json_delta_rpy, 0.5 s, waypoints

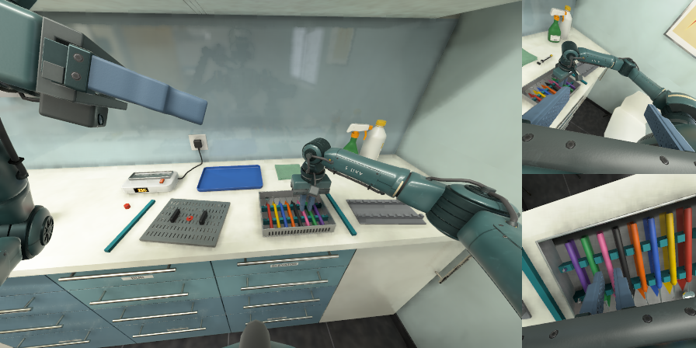R 544 -165 49, -1 0 -100, -2 100 0, 15. L 326 73 418, 21 -89 -41, -90 -33 27, 110. Base. Head -1 34. Camera 118 -2 469, 83 -2 -55, -3 -100 0

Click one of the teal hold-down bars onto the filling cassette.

{"right": {"position": {"x": 10.7, "y": -25.3, "z": 28.2}, "rotation": {"roll": 1.1, "pitch": 7.3, "yaw": -38.0}}, "left": {"position": {"x": 0.1, "y": -0.1, "z": -0.1}}, "base": {"forward": -0.1, "left": 0.1, "turn_left": 0.0}, "head": {"pan": 0.1, "tilt": -0.1}}
